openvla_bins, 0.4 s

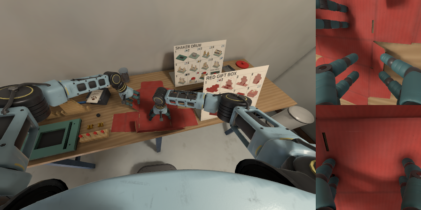R 13 76 715, 0 56 83, -100 7 -5, 112, tips 19 -65 131, 19 66 131, -19 66 131, -19 -65 131. L -153 -24 702, 34 49 80, -93 27 24, 37, tips 19 28 131, 19 -25 130, -19 -25 131, -19 27 131. Base. Head -5 56. Camera 651, 0 -56 -83

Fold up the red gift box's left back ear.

128 128 128 128 128 128 229 128 127 128 128 128 128 128 128 128 128 128 128 129 127 128 129 127 129 83 128 128 128 128 128 128 128 127 128 128 129 128 128 128 128 128 128
